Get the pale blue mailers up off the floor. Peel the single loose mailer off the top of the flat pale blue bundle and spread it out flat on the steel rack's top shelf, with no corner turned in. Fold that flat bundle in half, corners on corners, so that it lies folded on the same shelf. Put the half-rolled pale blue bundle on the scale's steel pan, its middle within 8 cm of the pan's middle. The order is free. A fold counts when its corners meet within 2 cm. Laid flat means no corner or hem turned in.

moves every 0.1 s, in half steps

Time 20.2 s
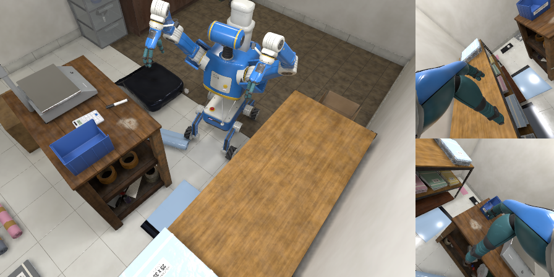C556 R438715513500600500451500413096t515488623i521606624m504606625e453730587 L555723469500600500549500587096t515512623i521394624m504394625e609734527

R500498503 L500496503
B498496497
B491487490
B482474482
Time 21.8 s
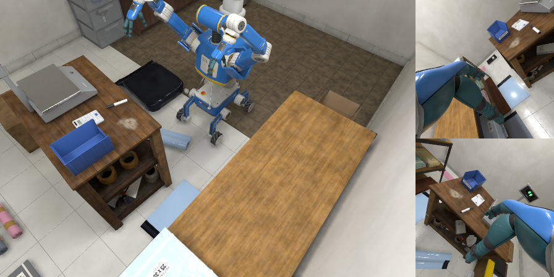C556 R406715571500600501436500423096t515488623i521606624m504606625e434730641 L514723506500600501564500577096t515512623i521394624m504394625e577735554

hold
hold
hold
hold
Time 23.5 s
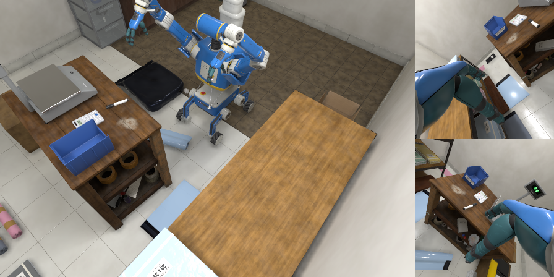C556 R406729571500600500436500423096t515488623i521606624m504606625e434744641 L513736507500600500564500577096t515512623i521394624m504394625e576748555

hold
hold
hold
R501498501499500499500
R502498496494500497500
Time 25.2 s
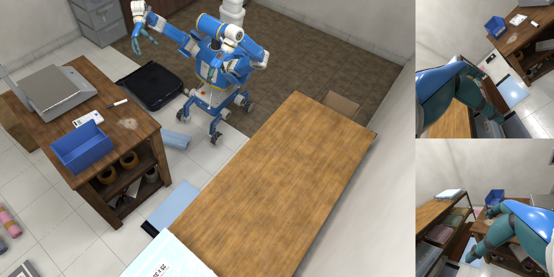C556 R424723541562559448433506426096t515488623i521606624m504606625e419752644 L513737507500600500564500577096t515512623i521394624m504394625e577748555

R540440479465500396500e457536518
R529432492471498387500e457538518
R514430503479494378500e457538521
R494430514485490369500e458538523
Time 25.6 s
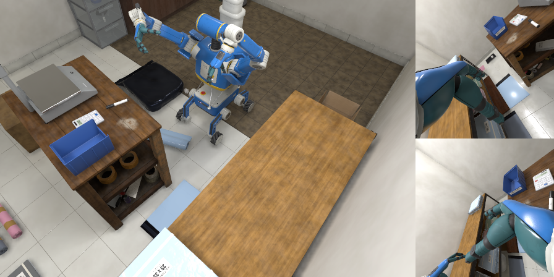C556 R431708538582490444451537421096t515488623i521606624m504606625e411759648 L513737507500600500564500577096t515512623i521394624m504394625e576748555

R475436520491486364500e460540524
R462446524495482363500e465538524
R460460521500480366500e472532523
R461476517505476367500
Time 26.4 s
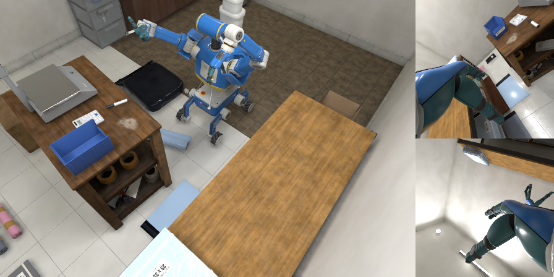C556 R412696544477417449564527428096t515488623i521606624m504606625e401770657 L513737507500600500564500577096t515512623i521394624m504394625e576748555

R450570503510474370500e485518522
R457584504509478374500e488516522
R463596507507482379500e488518522
R469608507505486383500e489516521
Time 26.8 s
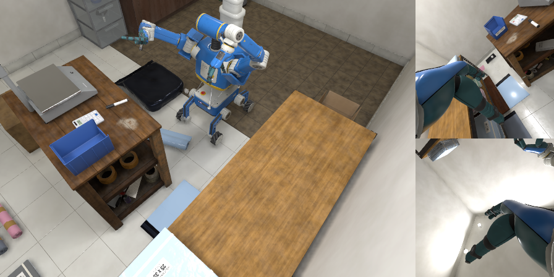C556 R401715543431464437573468439096t515488623i521606624m504606625e398774662 L513737507500600500564500577096t515512623i521394624m504394625e576748555

R476610512504492390500e491514519
R484616515504498393500e491514519
R491614522505502400500e492512518
R496610525505508408500e494510517
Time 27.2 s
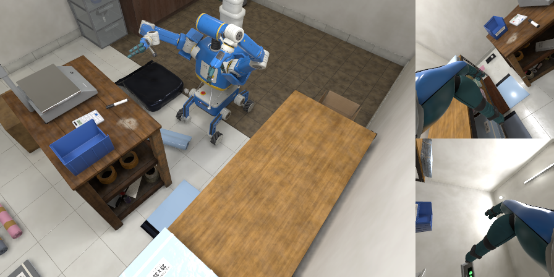C556 R397740546428520434535428440096t515488623i521606624m504606625e396776666 L513737507500600500564500577096t515512623i521394624m504394625e576748555

R499604531503512418500e495510515
R503600533501514425500e495510515
R503590533502516435500e497508514
R504580534503518442500e497506511
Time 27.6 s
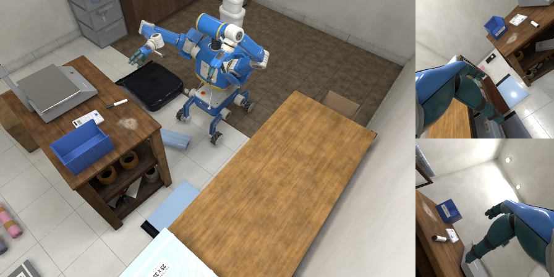C556 R398762552442556440489422438096t515488623i521606624m504606625e395778670 L513737507500600500564500577096t515512623i521394624m504394625e576748555

R506568533504518452500e498506507
R507558531503516459500e498506507
R506548527503516468500e498504507
R505538523502514476500
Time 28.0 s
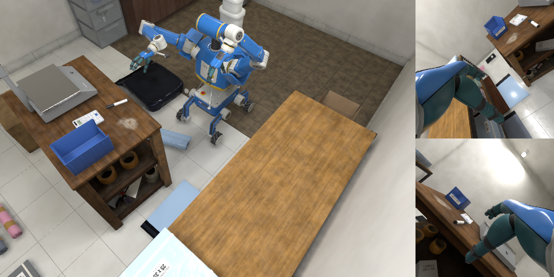C556 R399775558455572447460431440096t515488623i521606624m504606625e395780672 L513737507500600500564500577096t515512623i521394624m504394625e576748555

R505526517503510483500
R502514511502506490500
R501506507500502494500
hold
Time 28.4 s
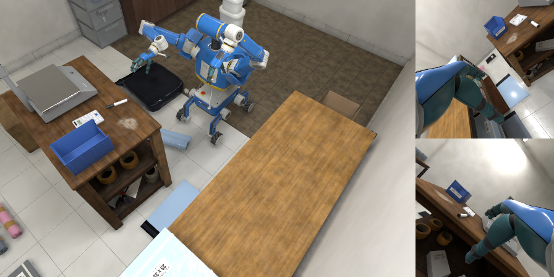C556 R400780561459576450451436441096t515488623i521606624m504606625e395780672 L513737507500600500564500577096t515512623i521394624m504394625e576748555

hold
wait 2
R501496501
R501494501
hold
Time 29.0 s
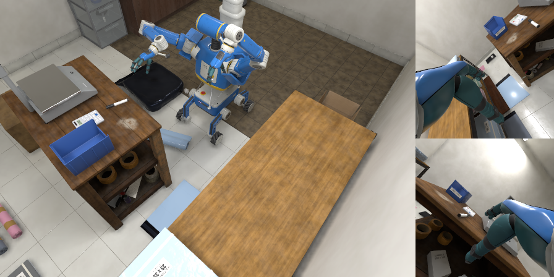C556 R400779561459577450451436441096t515488623i521606624m504606625e395780672 L513737507500600500564500577096t515512623i521394624m504394625e576748555

hold
hold
R498504504501500499500 L481518504497500503500t500492501i500507501m500508500
R497510506504498496500 L462540506494500505500t500489501i500512501m500512500
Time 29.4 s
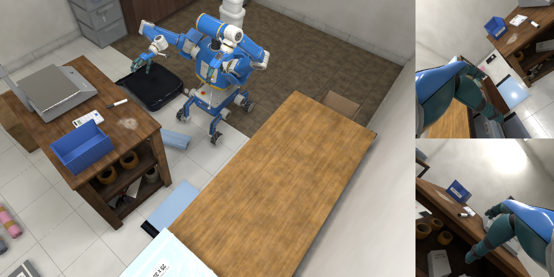C556 R400780561460577451451436441096t515488623i521606624m504606625e395780672 L511739507499600499564501577094t515508624i521399625m504398625e577749554

R493520507507498496500 L443564507490500507500t500487501i500514501m500512500
R491524508507496496500 L435576506488500511500t500488500i500511500m500512500
R491526508509496495500 L428582507487500512500t500488500i500511500m500512500
R491524508507496493500 L425584507487500512500t500488500i500511500m500512500e516520488
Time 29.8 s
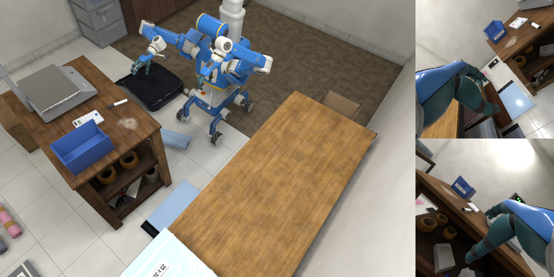C556 R398785562464581454450442436096t515488623i521606624m504606625e394782675 L497754508493599491563512577063t515492624i521415626m504414625e582755551

R491526508507498493500 L425584507487500512500t500488500i500511500m500512500
R491528508507496493500 L425584507488500511500t500489500i500511500m500512500
R493526507507496493500 L423584506488500511500t500492500i500505500m500505500
R491526508509496495500 L423584506487502512500t500498500i500504500m500504500
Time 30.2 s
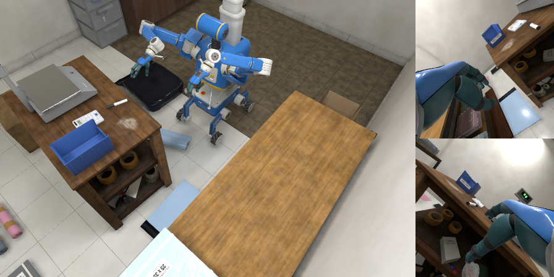C556 R397791564468585458449447432096t515488623i521606624m504606625e394783677 L481772508486597482562523575039t515480625i521426626m504426625e582757548

R493526507509498495500 L426582506487502512500t500498500m500502500e478502488
R494526508509496495500 L426586509487500512500t500496499i500505499m500503499e469496488
R494528505507496493500 L425584507487500512500t500498500i500501500m500501500e459494486
R494530508507496493500 L428588507485500511500
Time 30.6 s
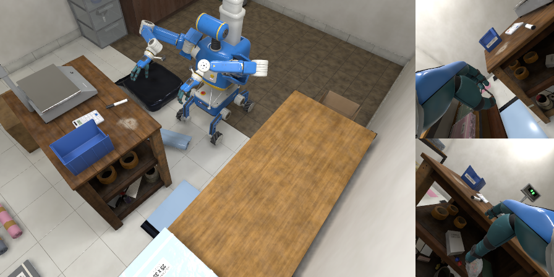C556 R396797565473588462449453428096t515488623i521606624m504606625e393785679 L466789509478594474560534572034t515478624i521429625m504428625e577757545

R496534507507496493500 L436592505487500509500
R497542508509496495500 L446598507488500511500
R500568511507492496500 L463606507e457518474
R502592514507490496500 L481610506e464522476
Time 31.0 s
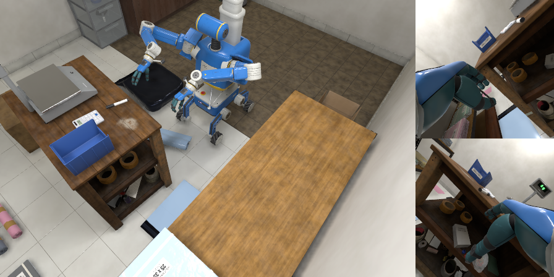C556 R395809567477591466451459423096t515488623i521606624m504606625e393787681 L456809510474591468558542570035t515478624i521428626m504428625e567759541

R506606519507488496500e498528530 L496612507500500500500e473528474
R511608517506488497500e498526524 L505612506501500499500e477534469
R512608516506488497500 L511614506e477538469
R514610515506488497500 L511612506503500500500e476542468
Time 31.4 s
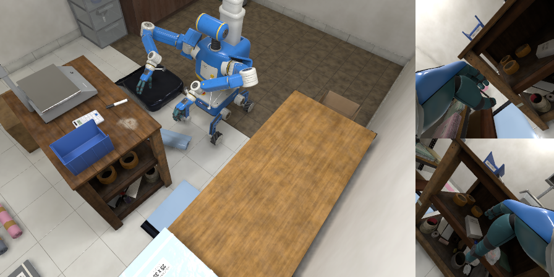C556 R397831570482593468456464418096t515488623i521606624m504606625e392793686 L457832511474591468558541570035t515478624i521428626m504428625e562765535

R511610515507488496500 L511612506501500499500e473546468
R511608515507488496500 L511612506501500499500e469550469
R511610515507488496500 L511614506501500499500e466556469
R514610515506488497500 L510614505501500499500e466560469
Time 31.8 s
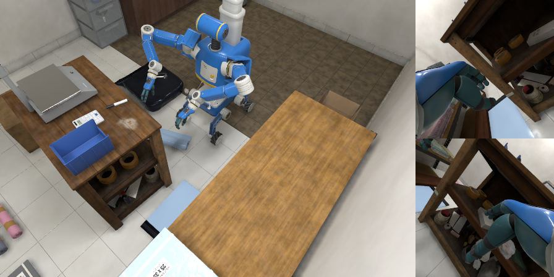C556 R399853573487595471463468413096t515488623i521606624m504606625e391800688 L459855512475592469558539571035t515478624i521428626m504428625e556775529

R514610515506488497500 L511614506501500499500e464566470
R514610515506488497500 L514612506501500499500e467568473
R509610513506490497500 L520608506e475568477
R508610512506490497500 L527604505501500499500e484568480
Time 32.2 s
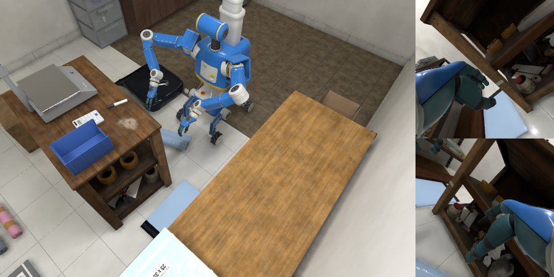C556 R401876576491596474469473409096t515488623i521606624m504606625e390810687 L462878513476592470559538571035t515478624i521428626m504428625e550788524

R507604507507494496500 L541602506506498497500e496566484
R505596506509496497500 L554598505507498496500e508560488
R504592502507500499500 L566592504507496496500e520554489
R501590501507500499500 L573586503506496495500e530552491
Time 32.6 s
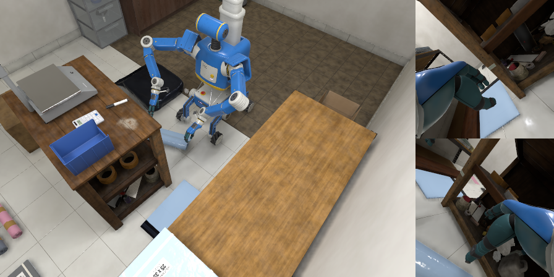C556 R402896577493598479470478407096t515488623i521606624m504606625e389821684 L473897514479594474558533574035t515478624i521428626m504428625e551800521

R500592500506500497500 L578584504507496493500e536554494
R500590500507500499500 L578584504509496495500e551560496
R500590500507500499500 L576582505507496496500
R501590499507500499500 L578584504506496495500
